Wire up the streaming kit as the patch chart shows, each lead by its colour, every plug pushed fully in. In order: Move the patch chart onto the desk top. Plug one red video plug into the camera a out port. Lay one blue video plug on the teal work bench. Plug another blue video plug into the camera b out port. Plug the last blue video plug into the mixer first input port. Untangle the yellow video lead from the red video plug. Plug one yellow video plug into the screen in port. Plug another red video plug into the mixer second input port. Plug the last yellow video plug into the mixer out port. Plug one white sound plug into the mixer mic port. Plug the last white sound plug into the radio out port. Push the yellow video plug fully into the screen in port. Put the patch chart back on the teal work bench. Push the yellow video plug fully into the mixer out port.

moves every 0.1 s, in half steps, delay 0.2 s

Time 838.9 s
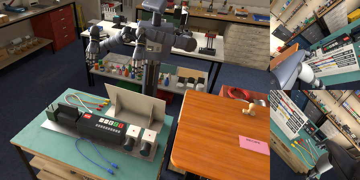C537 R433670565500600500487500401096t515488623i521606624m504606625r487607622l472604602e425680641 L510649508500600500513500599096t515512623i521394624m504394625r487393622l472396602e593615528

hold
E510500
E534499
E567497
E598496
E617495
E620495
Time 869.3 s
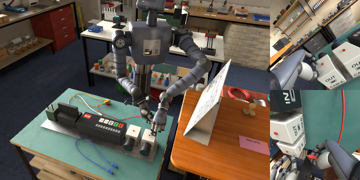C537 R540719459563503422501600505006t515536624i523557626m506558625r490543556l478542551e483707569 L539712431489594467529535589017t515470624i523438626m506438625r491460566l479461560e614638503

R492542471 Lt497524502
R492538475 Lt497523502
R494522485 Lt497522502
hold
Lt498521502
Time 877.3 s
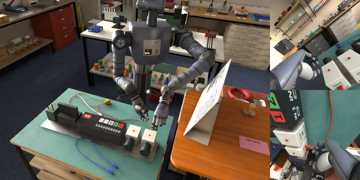C537 R528708462561507421507599513029t515525625i524569626m506569626r490540566l479539559e477707568 L540700431489594467529535589016t515468624i523438626m506438625r491460566l479461560e616627502

R465468473486478529500
R466488471484472535500
R468494470483470537500e466488453
R470494469481470538500e474488457
R471496471482472540500
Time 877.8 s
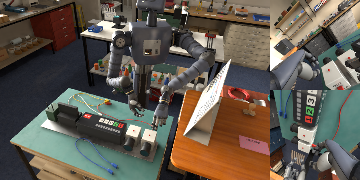C537 R520697457571514431485599504028t515525625i524569626m506568626r490540566l479539559e466706553 L539700431489594467529535589016t515468624i523438626m506438625r491460566l479461560e617627502

R471496471484472539500
R470496469484472539500
R470496469482470540500
R471496471482470540500
R473494470484472539500
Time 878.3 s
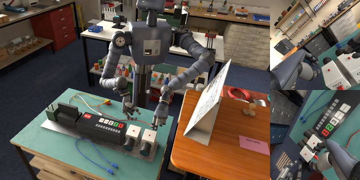C537 R512697449580534450449583476028t515525625i524569626m506568626r490540566l479539559e455701541 L539700431489594467529535589016t515468624i523438626m506438625r491460566l479461560e617627502

R473494470484472539500
R473496470481470538500
R473496472481470538500e459462474
R473496472484472539500
R473494472484472539500
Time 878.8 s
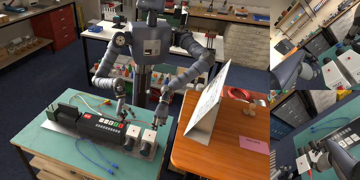C537 R504696441575557465434554447028t515525625i524569626m506568626r490540566l479539559e443692531 L539700431489594467529535589016t515468624i523438626m506438625r491460566l479461560e617627502

R473496472483472537500
R475496471483472537500
R473502466484474535500
R474508457484476530500
R472518449488482524500
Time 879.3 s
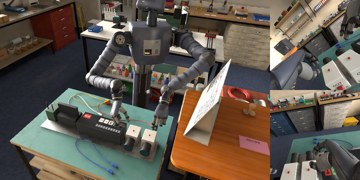C537 R496696433558577473438519423028t515525625i524569626m506568626r490540566l479539559e435682525 L539700431489594467529535589016t515468624i523438626m506438625r491460566l479461560e616627502

R472526438490486519500
R471536423495492513500
R471544414496496506500
R471550408e536492457
R470554404500500500500e544486450
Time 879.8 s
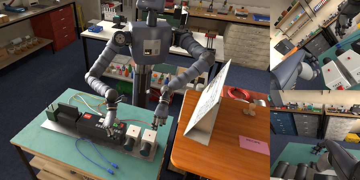C537 R487704415546585474448502414028t515525625i524569626m506568626r490540566l479539559e435678519 L539700431489594467529535589016t515468624i523438626m506438625r491460566l479461560e616627502

R470554406e555482443
R473554412
R478556425
R484564446
R492564469
